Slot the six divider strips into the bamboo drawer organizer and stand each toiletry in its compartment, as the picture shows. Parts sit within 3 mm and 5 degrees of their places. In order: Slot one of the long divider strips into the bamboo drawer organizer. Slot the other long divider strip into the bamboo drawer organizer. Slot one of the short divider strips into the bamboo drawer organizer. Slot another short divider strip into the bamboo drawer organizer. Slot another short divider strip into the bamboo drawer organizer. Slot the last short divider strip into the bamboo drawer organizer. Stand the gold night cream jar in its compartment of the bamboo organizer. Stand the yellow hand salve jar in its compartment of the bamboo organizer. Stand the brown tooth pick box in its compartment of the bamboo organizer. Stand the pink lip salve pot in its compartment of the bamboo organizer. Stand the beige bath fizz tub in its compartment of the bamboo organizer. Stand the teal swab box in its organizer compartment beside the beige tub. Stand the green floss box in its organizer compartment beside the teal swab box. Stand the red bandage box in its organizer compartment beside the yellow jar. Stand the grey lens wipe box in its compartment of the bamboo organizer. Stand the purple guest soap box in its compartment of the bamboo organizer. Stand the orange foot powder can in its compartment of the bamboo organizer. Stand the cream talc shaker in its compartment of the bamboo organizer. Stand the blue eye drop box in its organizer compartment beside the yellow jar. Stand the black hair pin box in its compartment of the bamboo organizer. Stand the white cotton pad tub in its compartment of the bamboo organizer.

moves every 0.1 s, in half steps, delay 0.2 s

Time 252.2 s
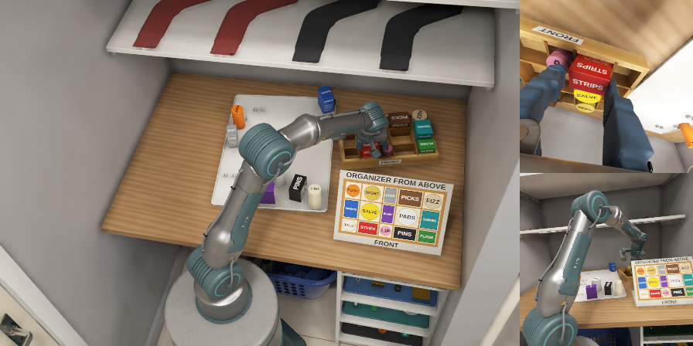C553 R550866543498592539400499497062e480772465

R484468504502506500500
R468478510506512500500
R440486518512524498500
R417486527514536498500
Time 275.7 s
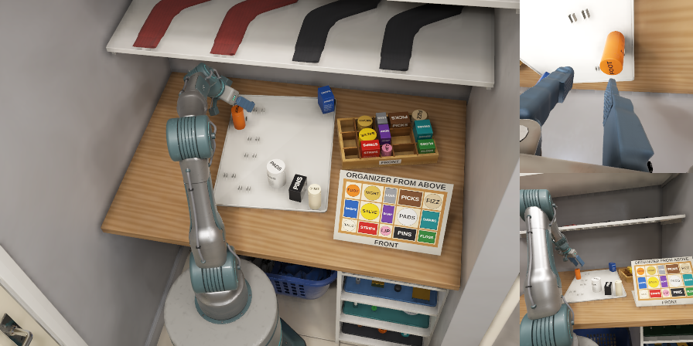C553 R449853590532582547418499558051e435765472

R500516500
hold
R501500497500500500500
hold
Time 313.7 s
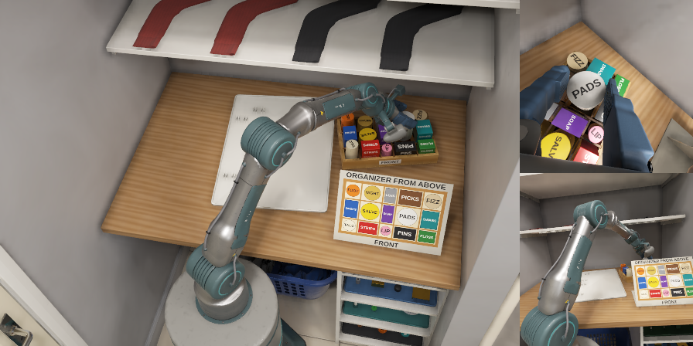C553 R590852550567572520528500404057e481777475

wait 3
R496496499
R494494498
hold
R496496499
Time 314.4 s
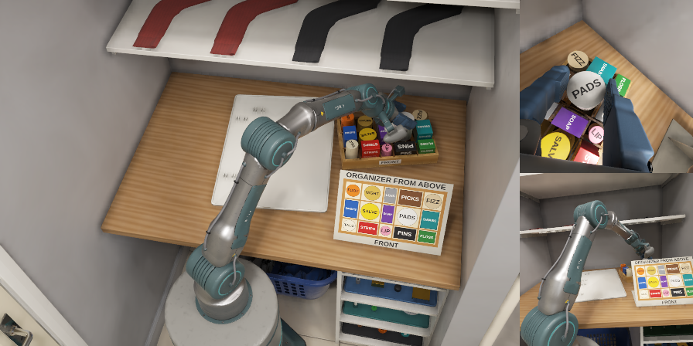C553 R590852551567572520529500404057e481777475

hold
hold
R498502499
R500510500
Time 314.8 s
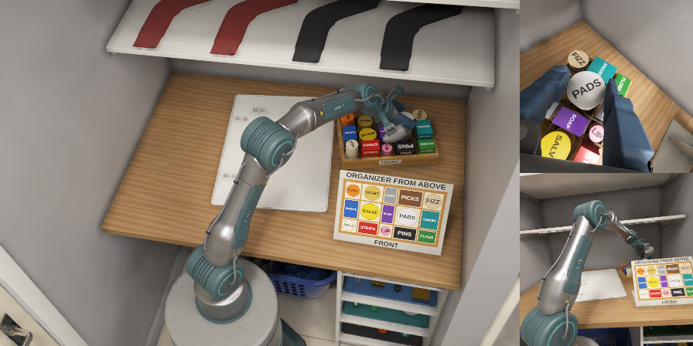C553 R590852551567572520529500404057e481777475

R500520500
R499524498
R497528497
R496530499
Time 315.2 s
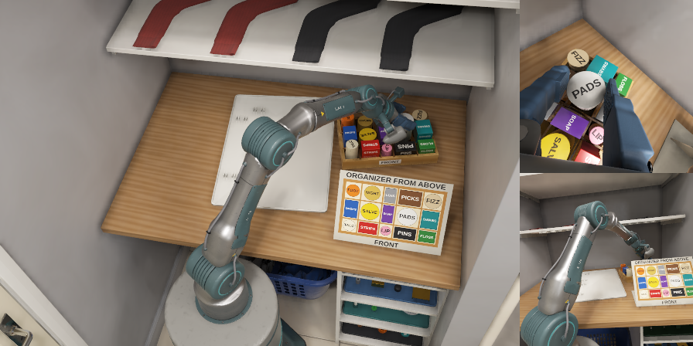C553 R590854551567572520529500404057e482777475

R496528499
R496520499
R499510498
R498506499
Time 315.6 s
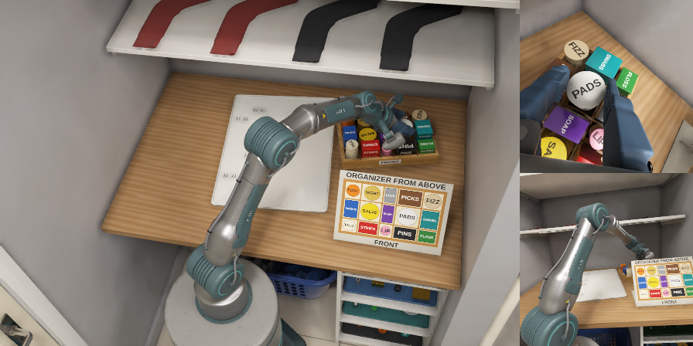C553 R590861551567572520529500404057e483779477

hold
hold
hold
R497498497500500500510
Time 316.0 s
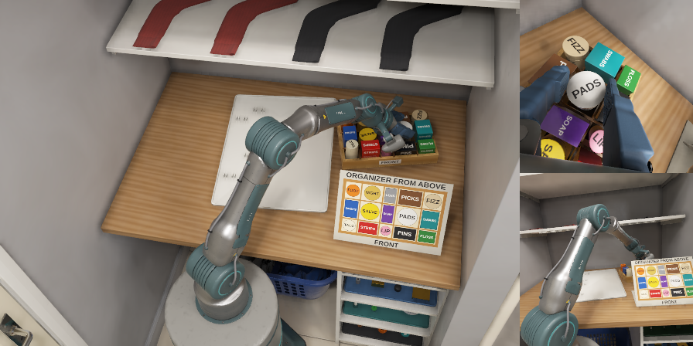C553 R590863551567572520529500404057e484779477

R497498497500500500506
hold
R498496499
R499494498
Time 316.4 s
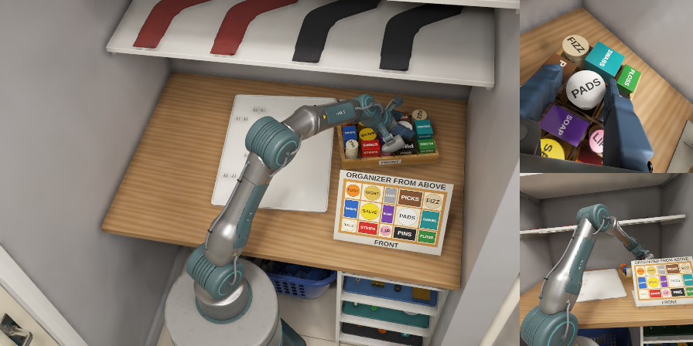C553 R590864551567572520529500404063e484779477

R499492496
R499482496
R497470497
R494466492501502504500
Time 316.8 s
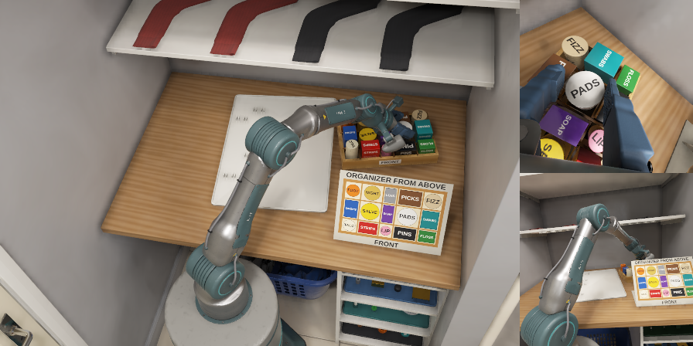C553 R590863550567572520529500404063e484779477

R490474484500506513500
R486486469501510525500
R477496454503516540500
R468494438510526552500
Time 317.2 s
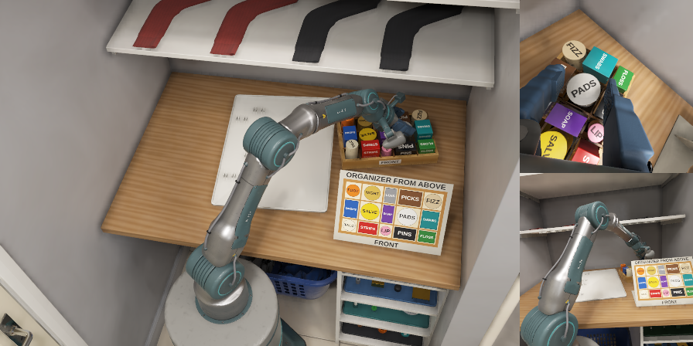C553 R589858548563576518526502403063e482778475

R457490430516538560500
R453482431519550563500
R456472437520558561500
R460462447516564557500
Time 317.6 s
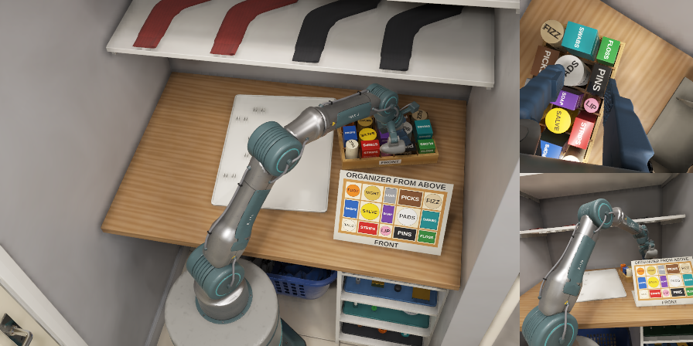C553 R582857535535593515501516401063e485777470

R464452457514568555500
R464444466513572550500
R467438472516574545500
R469430478519574542500
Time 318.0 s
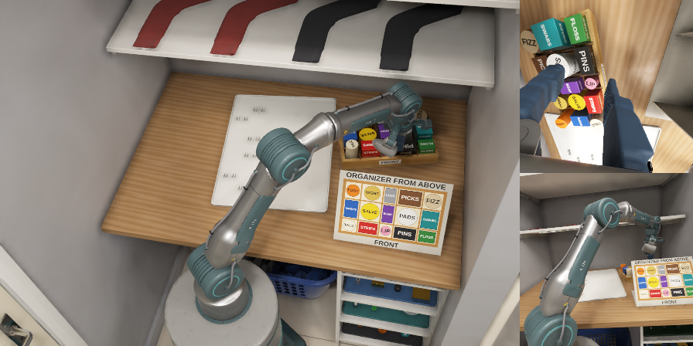C553 R575849526504598519451519415063e490778465

R469426483523574540500
R473426488526572533500
R475428490531570526500
R481436493527560518500
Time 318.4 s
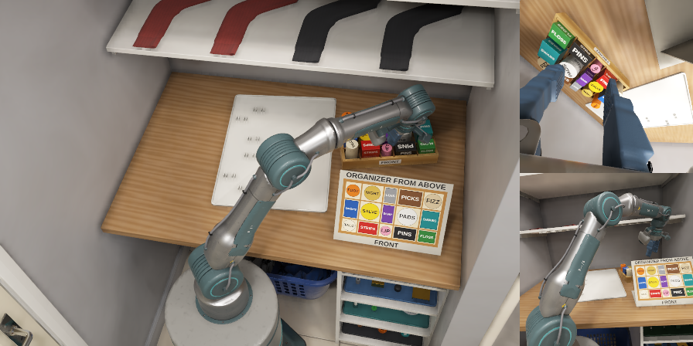C553 R569835522490593536411508456063e490775459

R485450493522544511500
R493470497513526507500
R496486498506512503500
hold
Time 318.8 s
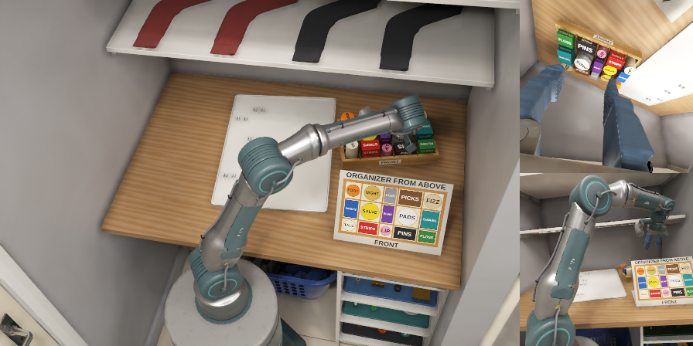C553 R565823521497584555400501494063e480768450

hold
R496496498
hold
hold
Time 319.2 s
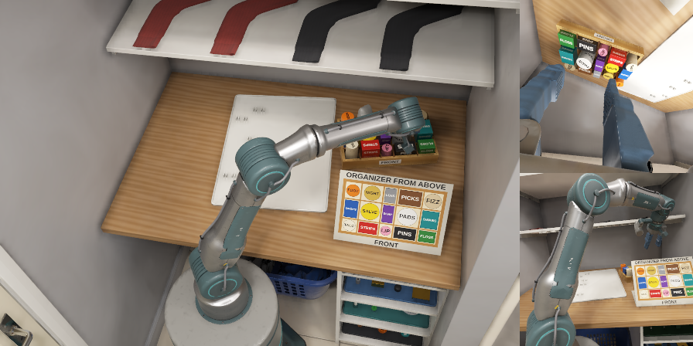C553 R566823521498583556400500497063e479767449

hold
hold
hold
hold
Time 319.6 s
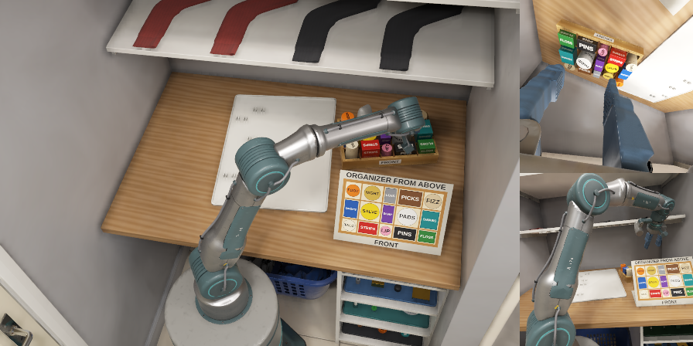C553 R565823521498583556400500497063e478767449

done
